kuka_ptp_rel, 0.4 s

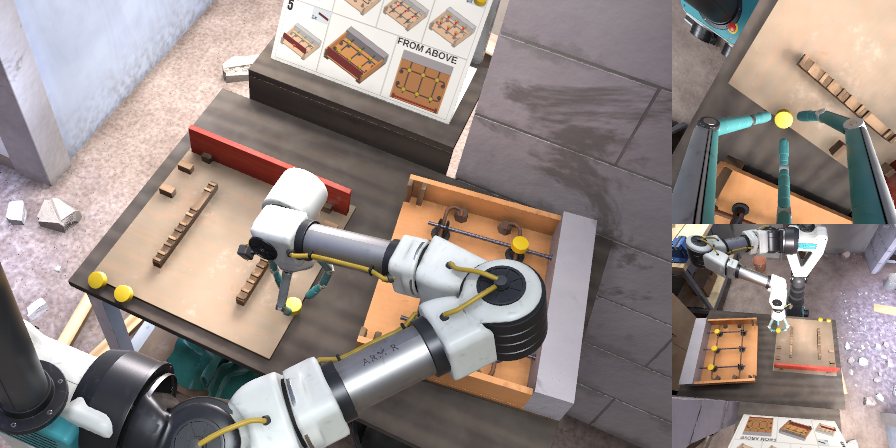R joints 117 49 -119 137 91 -72 81, 439 -150 51, 0 0 -100, 100 7 0, 45, tips 0 -29 199, 25 15 200, -25 14 200. Torso joints 283. Base. Camera -187 -400 1243, 55 16 -82, 37 -93 6

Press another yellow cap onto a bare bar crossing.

PTP_REL {A1 -2.57, A2 -0.10, A3 -1.35, A4 -0.07, A5 -4.18, A6 1.14, A7 1.16}
GRIP(38.0)
SET_thumb({thumb_x 0.0, thumb_y 3.0, thumb_z 0.2})
SET_index({index_x -4.2, index_y -2.7, index_z -0.1})
SET_middle({middle_x 4.3, middle_y -2.6, middle_z -0.1})
